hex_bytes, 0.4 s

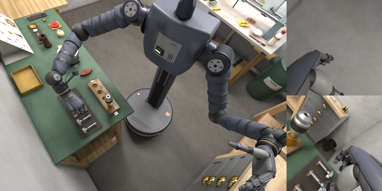R -244 830 318, 5 98 -18, 79 -15 -59, 33, tips 15 14 124, 15 80 125, 7 43 74, -10 40 66, -22 39 60. L 334 450 30, -100 -4 4, 3 23 97, 96, tips 15 12 123, 21 -106 124, 4 -106 125, -13 -107 122, -28 -104 102. Base. Camera 962, 10 88 46, 99 -12 0

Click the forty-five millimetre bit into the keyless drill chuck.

6307619EC886A58A3CA9C800800800800800800800800800800800800800800800800800800800800800000800800800800800800800800800800800800800800800800800800
